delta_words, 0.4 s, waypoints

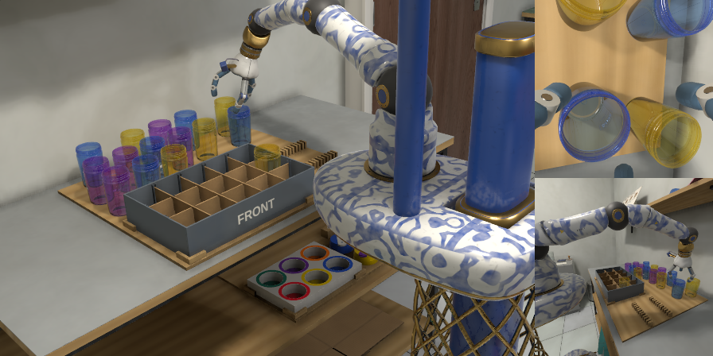R -140 654 1914, -40 91 8, -26 -20 94, 91, tips 0 -54 146, 47 27 147, -46 27 147. Base. Camera 803, -2 43 90, 100 5 0

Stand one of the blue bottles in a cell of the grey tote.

R down 28 away 2 tipaway 0 close 17t500511500i491495500m509495500 B500500500
